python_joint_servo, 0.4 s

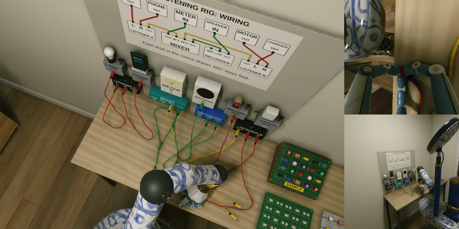R joints -1 39 -33 112 20 72 -14, 329 -114 6, -48 29 -83, 71 -43 -56, 11, tips 0 -13 132, 13 6 132, -12 6 132. Torso joints 461. Base. Camera 199 -93 1282, 35 13 -93, 38 -92 1
arm.servo_j([-0.014, 0.676, -0.581, 1.947, 0.355, 1.255, -0.245])
arm.gripper.move(0.011)
arm.move_thumb(0.000, -0.013, 0.132)
arm.move_index(0.013, 0.006, 0.132)
arm.move_middle(-0.012, 0.006, 0.132)
torso.move(0.461)
base.move(0.000, 0.000, 0.000)

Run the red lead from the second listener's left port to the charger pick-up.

arm.servo_j([-0.014, 0.672, -0.584, 1.942, 0.350, 1.264, -0.243])
arm.gripper.move(0.000)
arm.move_thumb(0.000, -0.010, 0.131)
arm.move_index(0.005, 0.003, 0.128)
arm.move_middle(-0.004, 0.003, 0.128)
